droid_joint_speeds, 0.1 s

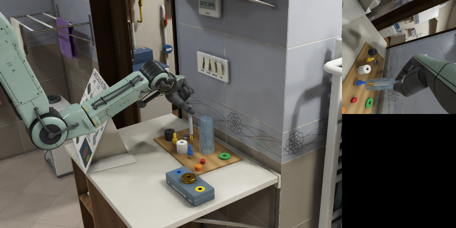R joints 1 8 102 30 -63 -79, 679 75 208, 57 -15 -81, 42 90 13, 0, tips 19 43 149, 22 67 150, 8 54 76, -13 51 67. Torso joints 838. Base. Camera 6 -1056 753, 43 81 -39, 87 -49 -7

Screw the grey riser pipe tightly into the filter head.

[0.47, -0.19, 0.24, 0.33, -0.27, -0.38, 1.00, 0.000, 0.000, 0.000, 0.000, 0.000, 0.000, 0.000, 0.000, 0.000, 0.000, 0.000, 0.000, 0.000, 0.000, 0.000, 0.00]
